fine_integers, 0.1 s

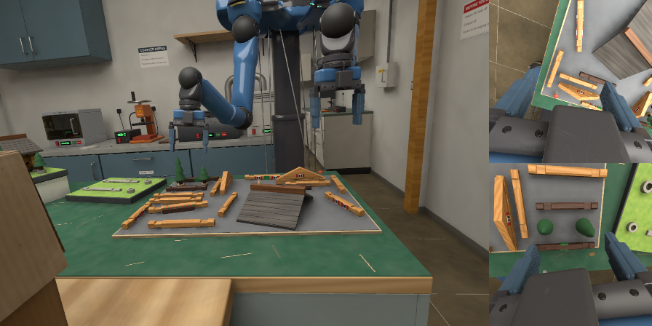R 413 -464 132, 17 -13 -98, -1 -99 13, 94. L 635 -69 205, 0 0 -100, 0 -100 0, 94. Base. Camera 1257 -348 271, -97 7 -23, 9 99 -7
41268,-46420,13190,30045,-6,2523,9400,63477,-6906,20460,-31412,-1,9,9400,0,0,0

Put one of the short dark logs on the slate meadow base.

41219,-46400,13222,30045,-6,2526,9400,63428,-6882,20499,-31414,-2,2,9400,2771,-2305,96
